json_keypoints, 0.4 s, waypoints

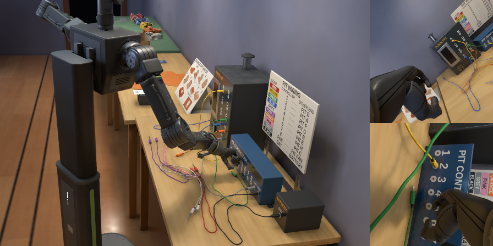R 444 -430 60, 7 -74 -67, 99 10 -1, 12, tips 15 22 90, 14 58 91, 6 36 62, -8 34 55, -18 33 50. L 401 299 353, 29 -17 -94, -82 47 -34, 13, tips 14 -22 90, 14 -58 92, 5 -37 62, -8 -34 55, -18 -33 50. Base. Camera -832 -1374 994, 64 65 -42, 73 -68 5
{"right": {"points": [435.5, -341.0, 140.2, 428.0, -431.4, 60.0, 460.2, -428.1, 59.8], "thumb": [14.7, 22.0, 90.5], "index": [14.4, 57.6, 91.5], "middle": [5.6, 36.2, 61.9], "ring": [-8.2, 33.6, 55.3], "little": [-17.6, 33.3, 49.6]}, "left": {"points": [366.2, 319.3, 466.1, 387.5, 306.7, 347.5, 414.5, 291.1, 358.6], "thumb": [14.3, -21.5, 90.5], "index": [14.3, -57.6, 91.6], "middle": [5.4, -36.7, 62.2], "ring": [-8.0, -34.0, 55.1], "little": [-17.8, -32.9, 50.3]}, "base": [0.0, 0.0, 0.000]}

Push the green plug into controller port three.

{"right": {"points": [440.2, -332.7, 130.8, 445.9, -422.7, 50.6, 471.5, -417.3, 50.6], "thumb": [14.7, 25.7, 89.8], "index": [15.4, 51.5, 91.7], "middle": [5.6, 36.1, 62.7], "ring": [-8.2, 33.6, 56.0], "little": [-17.6, 32.3, 49.6]}, "left": {"points": [366.1, 319.3, 466.1, 387.4, 306.8, 347.5, 414.6, 291.1, 358.7], "thumb": [14.4, -21.4, 90.5], "index": [14.3, -57.9, 91.6], "middle": [5.4, -36.4, 62.0], "ring": [-8.0, -33.9, 54.8], "little": [-17.7, -33.0, 50.3]}, "base": [0.1, -0.1, -0.001]}
